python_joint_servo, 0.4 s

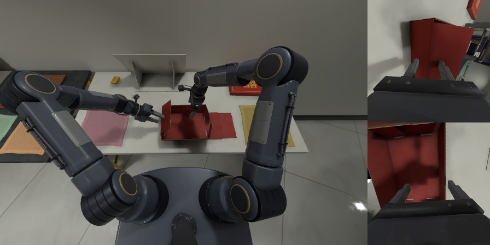R joints -8 53 9 88 -22 44 -63, 514 -41 114, -1 21 -98, 100 4 0, 100. L joints 29 50 15 101 25 40 -38, 458 139 94, 3 -75 -66, 2 -66 75, 53. Torso joints 559. Base. Head 0 60. Camera 41 1 776, 50 0 -87, 0 -100 0
right.servo_j([-0.133, 0.924, 0.153, 1.536, -0.378, 0.763, -1.098])
right.gripper.move(0.100)
left.servo_j([0.508, 0.865, 0.259, 1.771, 0.443, 0.706, -0.661])
left.gripper.move(0.053)
torso.move(0.559)
base.move(0.000, 0.000, 0.000)
head.move(0.000, 1.045)

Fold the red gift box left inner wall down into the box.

right.servo_j([-0.200, 0.771, 0.107, 1.889, -0.418, 0.552, -0.972])
right.gripper.move(0.070)
left.servo_j([0.506, 0.865, 0.258, 1.771, 0.442, 0.703, -0.659])
left.gripper.move(0.052)
head.move(0.000, 1.044)
